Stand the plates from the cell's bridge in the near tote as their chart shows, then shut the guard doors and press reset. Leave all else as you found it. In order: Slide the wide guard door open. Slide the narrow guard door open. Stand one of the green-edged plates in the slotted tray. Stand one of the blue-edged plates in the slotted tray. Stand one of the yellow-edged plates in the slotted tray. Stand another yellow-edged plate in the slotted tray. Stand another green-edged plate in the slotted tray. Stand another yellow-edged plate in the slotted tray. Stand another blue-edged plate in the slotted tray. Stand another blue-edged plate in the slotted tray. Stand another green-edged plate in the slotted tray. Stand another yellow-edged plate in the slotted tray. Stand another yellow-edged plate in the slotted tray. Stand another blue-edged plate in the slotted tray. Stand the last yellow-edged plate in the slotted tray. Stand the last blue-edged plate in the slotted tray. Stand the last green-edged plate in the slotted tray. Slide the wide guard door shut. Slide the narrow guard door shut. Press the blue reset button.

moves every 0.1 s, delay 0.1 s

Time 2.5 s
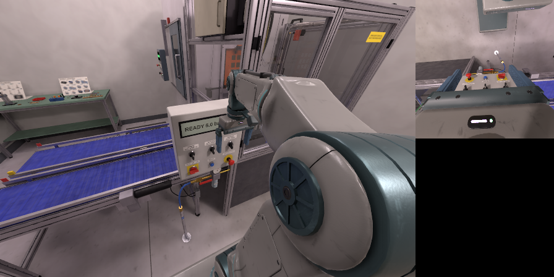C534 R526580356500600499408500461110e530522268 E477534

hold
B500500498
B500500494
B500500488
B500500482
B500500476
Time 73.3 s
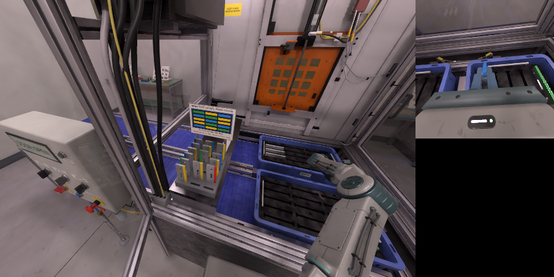C535 R695660366581551471466501406009e618591310 E516535

R498515500501499502500
R498517500
R499514500500499501500
R499513501500500501500
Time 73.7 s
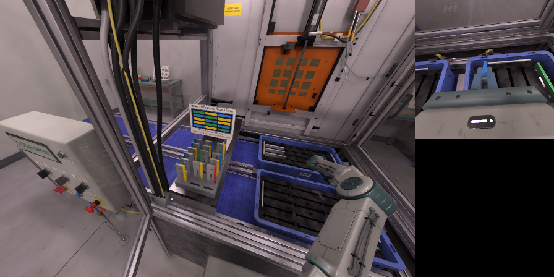C535 R695665366580553473467501406009e618593310 E516535

R498511501501500501500
R492510503502500505500
R486510504503500510500
R480514506505500514500e507500492
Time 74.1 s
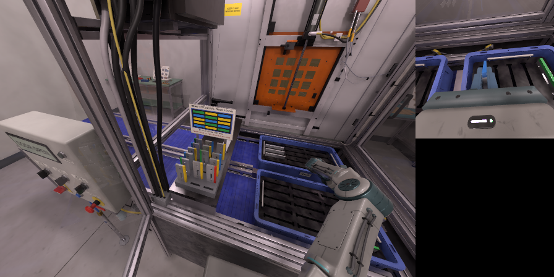C535 R693670367579556473467501405009e619595310 E516535

R478520507505500517500
R479523507506499518500
R480524507506499519500
R479529507507499520500
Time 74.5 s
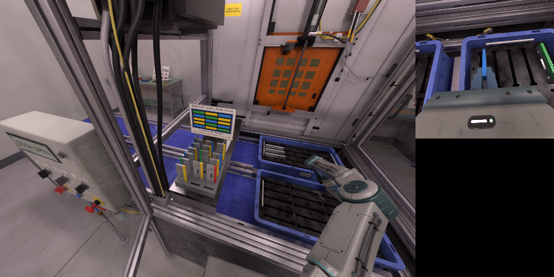C535 R685676370566571478467501405009e622596308 E516535

R482529506507500520500
R485527504506500518500
R490522503504500515500
R493514502503500510500
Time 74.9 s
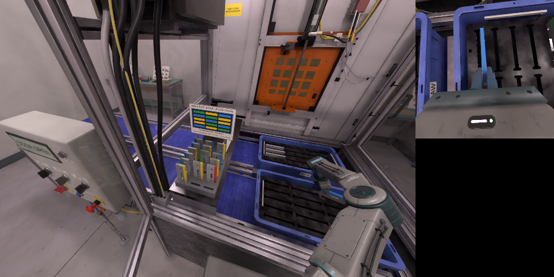C535 R679684372550585484468501405008e624599305 E516535

R499506500501500504500
R508500499498500495500
R518497500496500488500e495507509
R521496507497500488500
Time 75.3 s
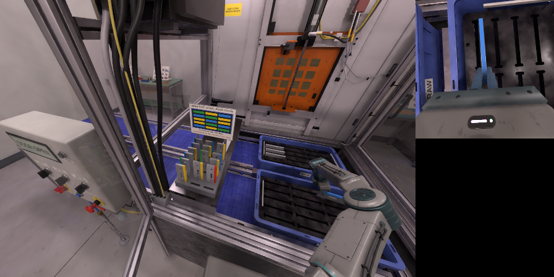C535 R679687372549586483468500405009e623602307 E516535

R519498512498500492500
R513499511499500496500
R506499506499500498500
hold
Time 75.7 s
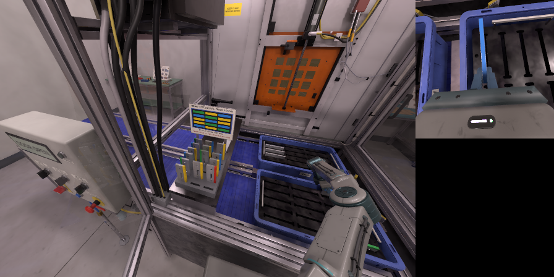C535 R686687376556580481467501406009e620608311 E516535

R500499501500500499500
hold
R500499500500500499500
hold
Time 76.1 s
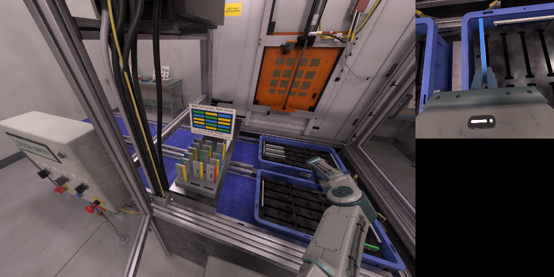C535 R687687376557580481467501405009e620609312 E516535

hold
R502501495
R504504491
R503506492
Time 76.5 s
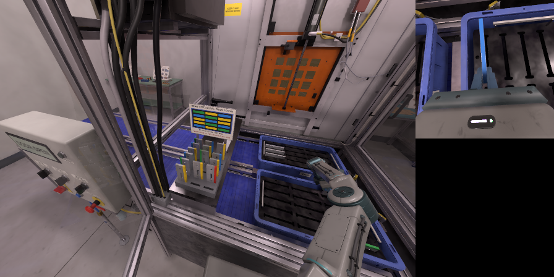C535 R687687375557580481467501406009e620608312 E516535

R500508497
R497507501499501499500
R497505502
R498505501501500500500
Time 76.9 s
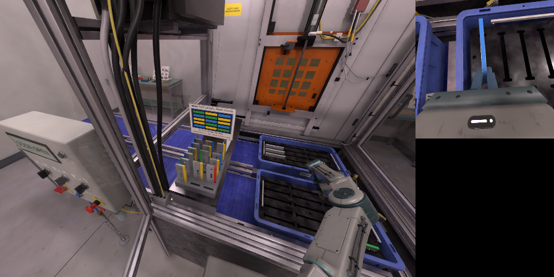C535 R687691374557579480467500406009e621609311 E516535

R500508499501500503500
R501512499502500505500
R501514500502500505500
R501508500
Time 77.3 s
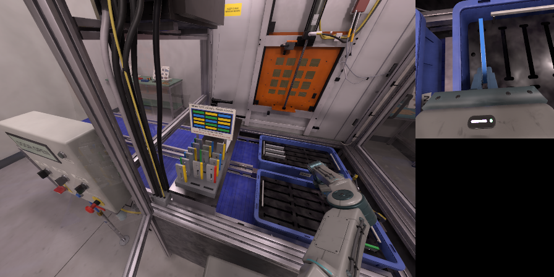C535 R687695374553583482467501406009e621612311 E516535

R501502499
hold
hold
hold
R500500500500500500518
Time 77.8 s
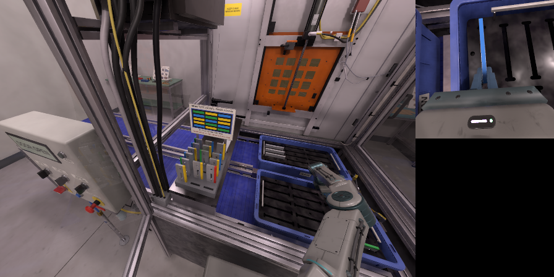C535 R688696374552583482467501406009e621614311 E516535

hold
hold
hold
R498497500
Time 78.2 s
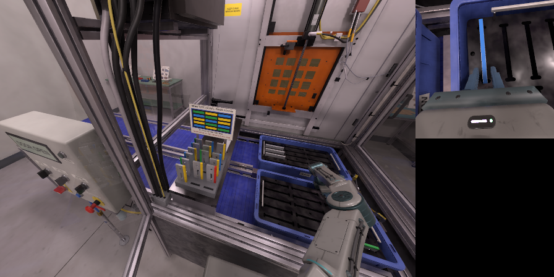C535 R688696374552583482467501406027e621614311 E516535

R493479500500500501500
R486460499501500503500e507466487
R468455495502500507500
R451461490504500511500
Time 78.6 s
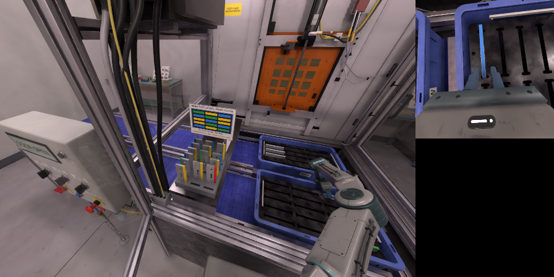C535 R681683373548586484467501406027e623601306 E516535

R440465489504500514500
R437467488504500515500e505459469
R437468488504500515500e504466469
R437468488505501516500
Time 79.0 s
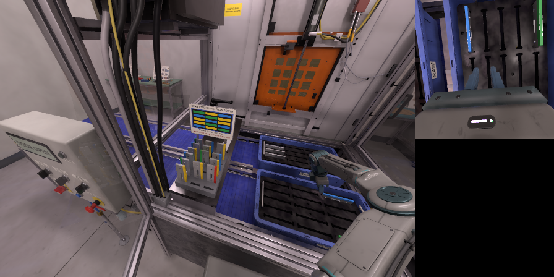C535 R659671369534594489467501405027e625586296 E516535

R436468488505501516500
R435468489504500516500e498474474
R435469490504500516500e498479476
R435469490504500515500e498481477
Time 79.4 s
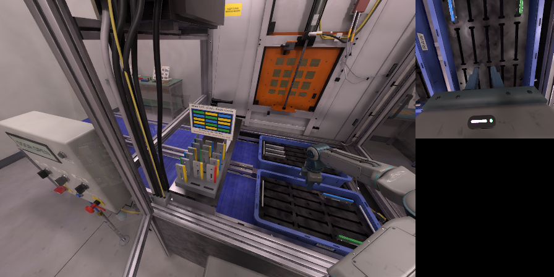C535 R632657364513599496467500406027e625572284 E516535

R434470490505500515500e497483479
R433470491505500515500e497486480
R432471491504501516500e497489483
R432472492504501516500e498490486
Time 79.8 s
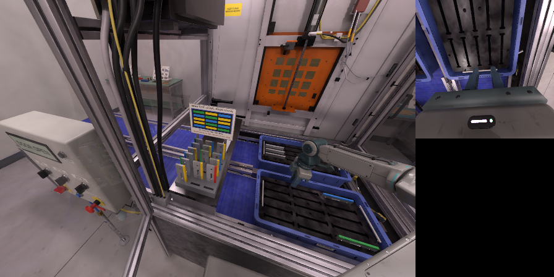C535 R605643360493600503467500406027e623564275 E516535

R432473492505500515500e498492488
R431473492505500514500e498494490
R431473492505500515500
R431474493505500515500
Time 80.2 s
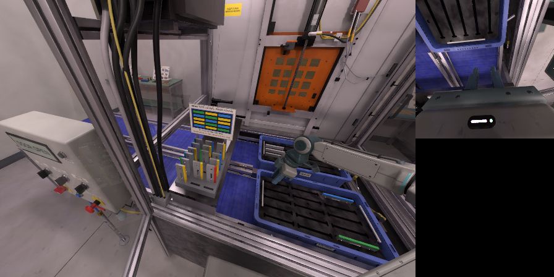C535 R576632356474596509467500406027e621560270 E516535

R431474494505500515500
R430474494505500515500e498499505
R429474495505500514500e498500509
R430476496504500514500e494498515
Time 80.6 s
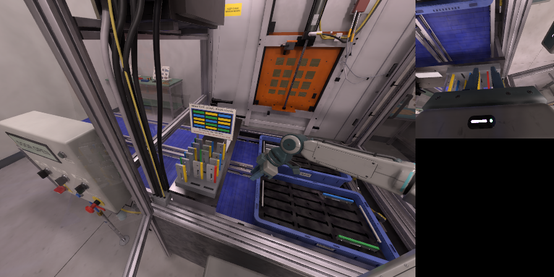C535 R548622353455588516467500406027e620558270 E516535

R429479501504500514500
R428483506505500513500
R428488510504500511500
R429492514504500510500
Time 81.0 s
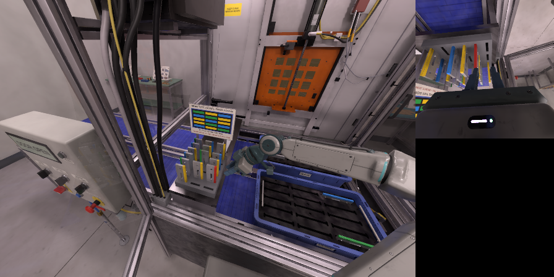C535 R518614354441578521467500406027e615555278 E516535

R429495520504500510500
R431498523503500509500
R433501523503500508500
R437504522503500507500
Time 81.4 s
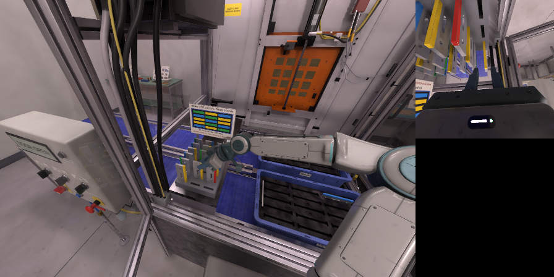C535 R489613361432570523467499406027e600551295 E516535

R452510517502500505500
R470514511
R485511506
R494505503501501501500
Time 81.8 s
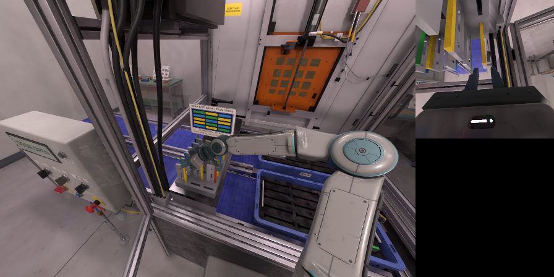C535 R472618367428566524468499405027e586551309 E516535

R498502502
hold
hold
hold
hold
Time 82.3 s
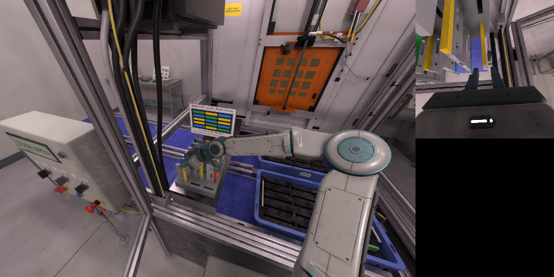C535 R471619368428565525467500406027e584551310 E516535

R499510500
R498520500500500501500
R498523500
R499520500501500501500
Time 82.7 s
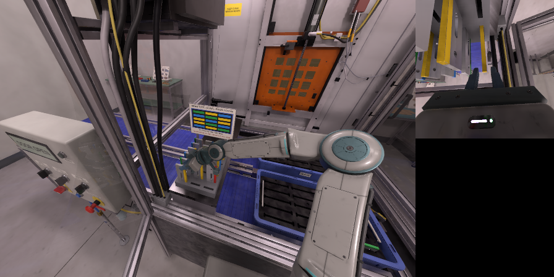C535 R470624368428564525467499406027e583552311 E516535

R499511500
R500504500500500500473
hold
hold
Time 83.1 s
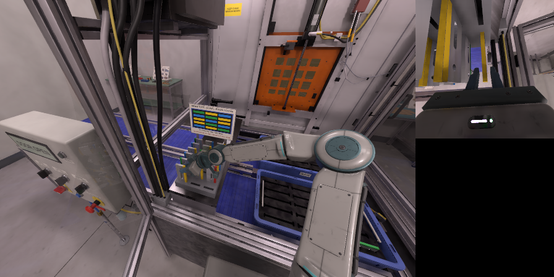C535 R470628368427564525467500406011e582554314 E516535

hold
R500498500
R500488500
R500475500
R500465499
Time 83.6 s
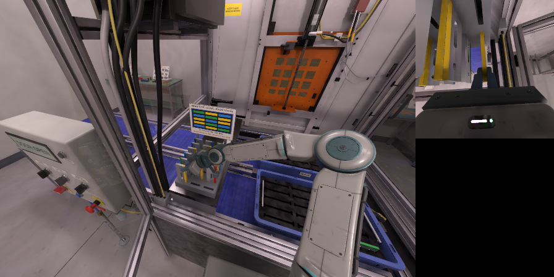C535 R470626368427564525467499406009e582553313 E516535

R504463498
R522475493499500497500
R543490486498500493500e530497474
R562498479496500491500
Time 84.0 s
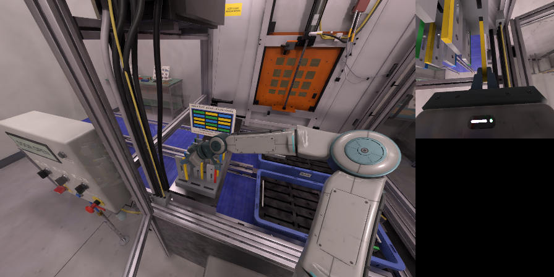C535 R476613366430567525467500406009e590549303 E516535

R571500475495500489500
R575501473495500488500
R576502474495500487500
R578506480495500486500
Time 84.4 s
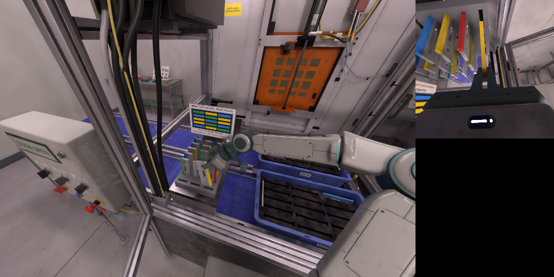C535 R501613357440577521466500406009e602549289 E516535

R579511487495499486500
R579517495494499485500e518507476
R579521501494500484500e511505484
R579523503494500483500e506502488
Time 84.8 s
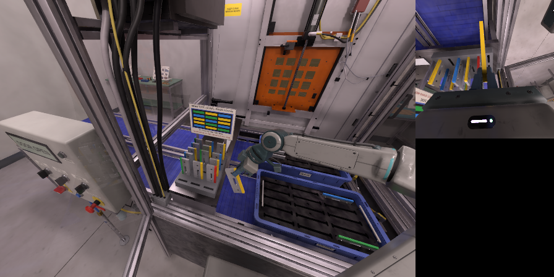C535 R534617351457589515467500406009e612551274 E516535

R579523503495500483500e504501491
R579522503495500483500e503501495
R579523503494500483500e502502499
R579524503494500483500e501503504
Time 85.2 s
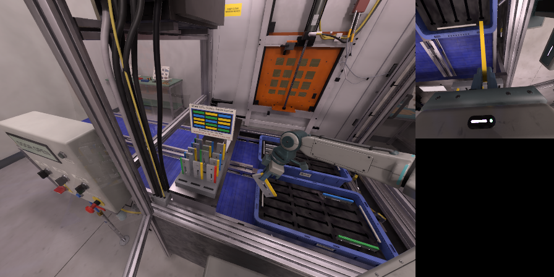C535 R567627353479597508467501406009e614552270 E516535

R579525504494500482500e502505507
R578526504494501482500e504508511
R577528505494500482500
R576530506494500482500
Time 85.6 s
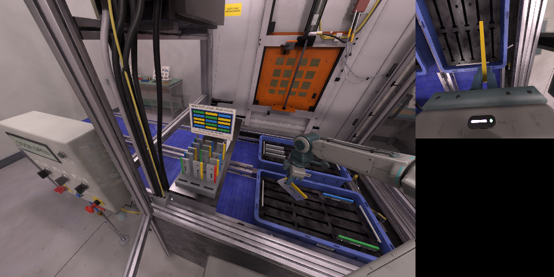C535 R599637354503600499466500406009e616554272 E516535

R575532506494500482500e507517521
R574533506494500482500e510523522
R573534506494500482500e510526524
R572535507494500482500e508529527
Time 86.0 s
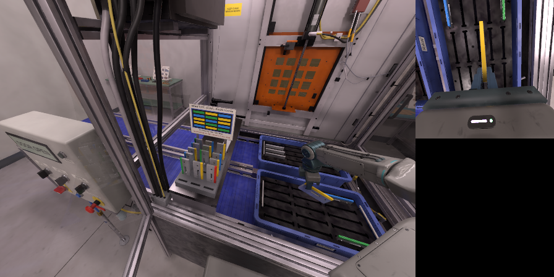C535 R631650357527596491466500406009e619562280 E516535

R571536508494499482500e507532528
R571536508494499482500e507537529
R569536507494499482500e506541529
R562539506495499484500e505545528
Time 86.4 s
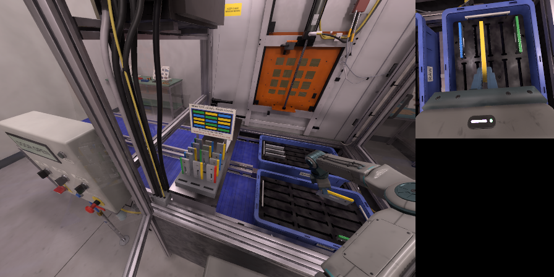C535 R661665360549585483466500406009e623575292 E516535

R552542505496499486500e503546526
R533538503497499491500e502538519
R515531501e502527510
R504519500500499498500
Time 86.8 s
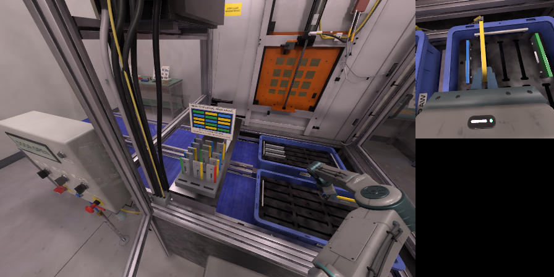C535 R682684361564574478467500406009e625596302 E516535

R501509500
R500502500500500499500
hold
R500500500
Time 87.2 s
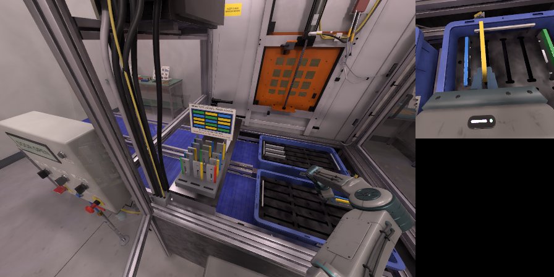C535 R683687361564573478467501406009e625597303 E516535

hold
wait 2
R498501496
R497503494499501500500
R498506495
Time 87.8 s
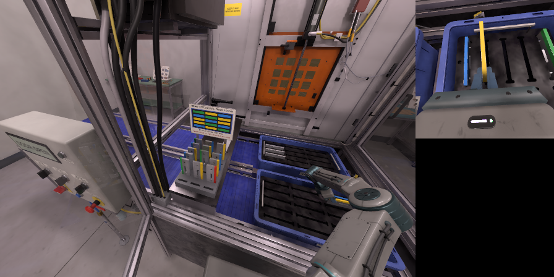C535 R683688361564573478467501406009e625597302 E516535

R499508498
R497507501
R496504502
R497505501501500501500
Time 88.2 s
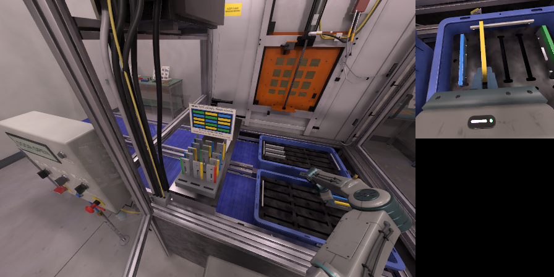C535 R682691360564573477466500406009e625598303 E516535

R500508500501500503500
R502512499501500504500
R502514499502500504500
R501509499
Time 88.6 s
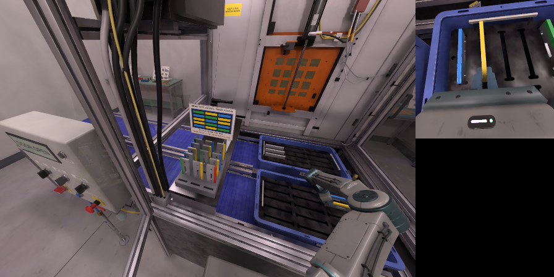C535 R682694360561576478466500406009e626601303 E516535

hold
R499499500500499500500
hold
hold
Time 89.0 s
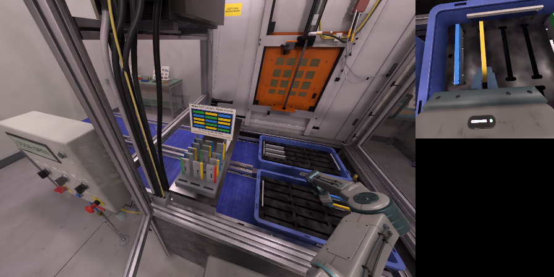C535 R682697360559578479466500406009e626602302 E516535

R500500500500500500518
hold
hold
hold
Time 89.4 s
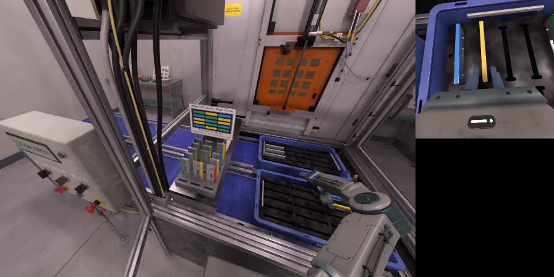C535 R682697360559578480467500406027e626602302 E516535

R499497500
R494479501500501501500e501487493
R485459501501501503500
R467453500503500508500
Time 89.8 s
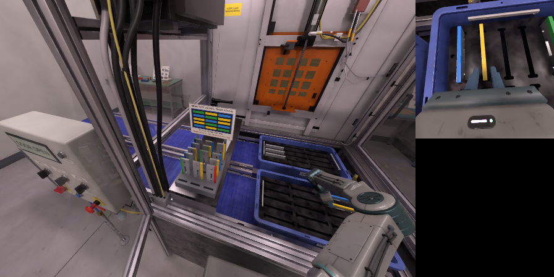C535 R680691360558579479466500406027e626600301 E516535

R450458498504500512500
R440462498504500514500e497460477
R437464498505500516500e497465476
R436464498505500517500e495468477
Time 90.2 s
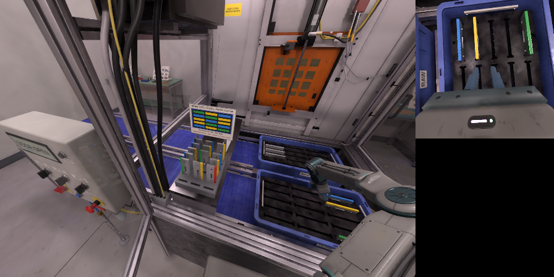C535 R656671360542590486467501406027e625578290 E516535

R436464498505501516500e494471478
R435465498505501516500e494474480
R435465499505500516500e494477481
R434465499505500516500e493480483
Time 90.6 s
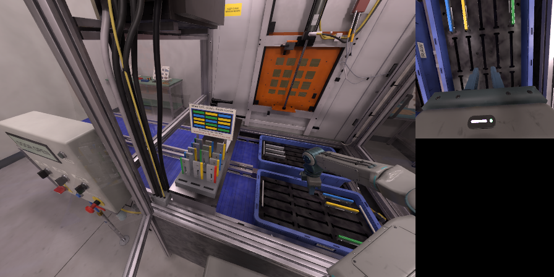C535 R633658359524597492466501406027e623569284 E516535

R433466499505500516500e494484485
R432467500505500516500e495486487
R432468501505500516500e495489490
R431469501505500516500e495491493
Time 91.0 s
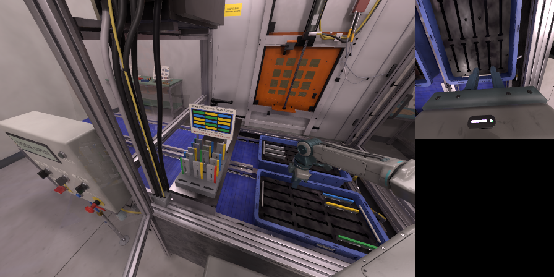C535 R605643359503600500467501406027e620561277 E516535

R430470502505500516500e496493495
R430470502505500516500e497495498
R430471502504500516500e497497501
R430471502505500516500e496497504
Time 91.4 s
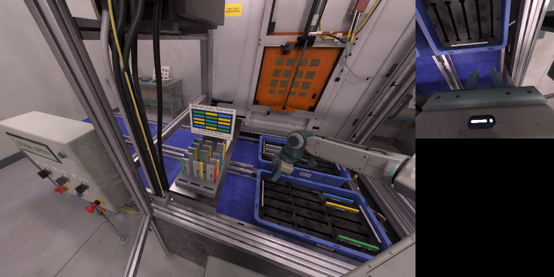C535 R576631359482598507467500406027e618557275 E516535

R430471502505500516500e496498506
R430470502505500515500e495499509
R429471503505500515500
R428474506505500515500
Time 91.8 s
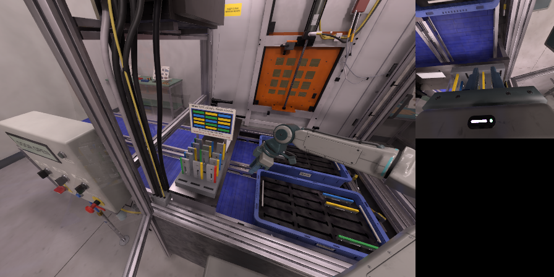C535 R547618360462592513467500406027e615555277 E516535

R428478508504500514500
R428485513504500512500
R428492518504500511500
R430499522503500510500e472501542
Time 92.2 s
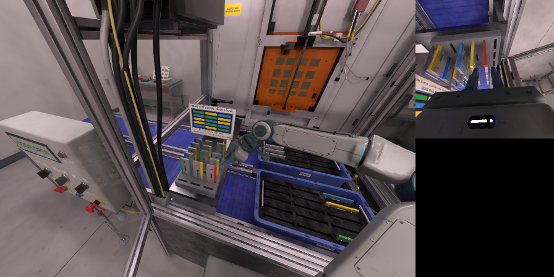C535 R518610364447583518467500406027e609553287 E516535

R435504522503501508500e470503541
R451511517502501505500e475503532
R469515511502500503500e482503522
R485512506501500502500
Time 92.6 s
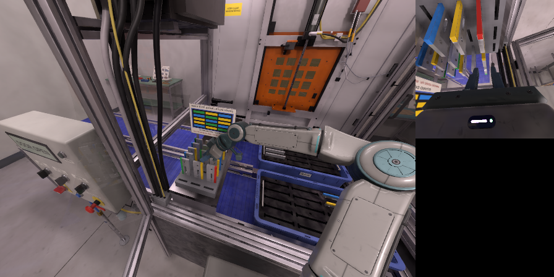C535 R493614372439577521467500406027e596554304 E516535

R494507503
hold
hold
hold
